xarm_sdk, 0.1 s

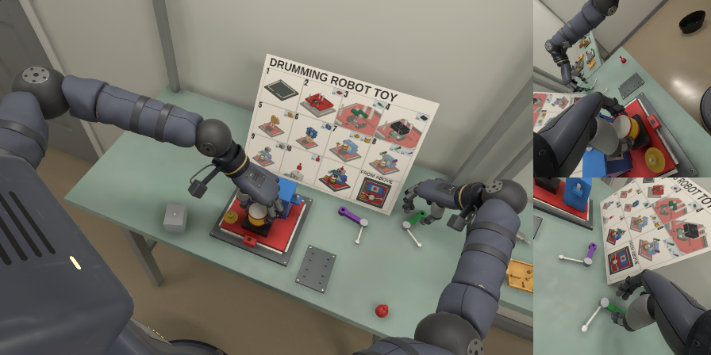R 644 -402 848, 1 0 -100, 52 85 1, 28, tips 15 25 125, 24 68 126, 7 68 125, -10 40 66, -21 40 59. L 459 -55 887, 5 0 -100, -1 100 0, 36, tips 15 -20 124, 23 -71 125, 6 -71 125, -10 -42 56, -22 -42 51. Base. Camera 65 -207 1591, 56 20 -80, 40 -92 5
right.set_servo_cartesian([644.5, -402.0, 847.6, 179.6, 0.2, 148.5])
right.set_gripper_position(246)
right.move_thumb(14.9, 25.3, 124.9)
right.move_index(24.0, 67.8, 125.5)
right.move_middle(6.5, 68.5, 125.0)
right.move_ring(-9.9, 40.4, 65.9)
right.move_little(-21.1, 39.5, 59.2)
left.set_servo_cartesian([459.5, -54.8, 886.9, -179.9, 2.7, -179.3])
left.set_gripper_position(320)
left.move_thumb(15.3, -19.9, 124.2)
left.move_index(23.4, -71.0, 125.3)
left.move_middle(5.9, -71.1, 125.1)
left.move_ring(-10.4, -42.1, 55.9)
left.move_little(-21.9, -41.5, 50.9)
base.move(0.0, 0.0, 0.0)

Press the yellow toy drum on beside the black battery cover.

right.set_servo_cartesian([644.4, -401.9, 847.5, 179.6, 0.3, 148.5])
right.set_gripper_position(244)
right.move_thumb(15.0, 25.4, 124.9)
right.move_middle(6.5, 68.3, 125.8)
right.move_ring(-10.0, 40.3, 66.0)
right.move_little(-20.8, 39.5, 59.2)
left.set_servo_cartesian([459.6, -55.1, 886.7, -179.9, 2.6, -179.3])
left.set_gripper_position(188)
left.move_thumb(17.2, -48.4, 116.3)
left.move_index(21.9, -57.9, 122.2)
left.move_middle(5.3, -57.2, 120.2)
left.move_ring(-10.6, -42.0, 56.0)
left.move_little(-21.5, -41.5, 50.8)
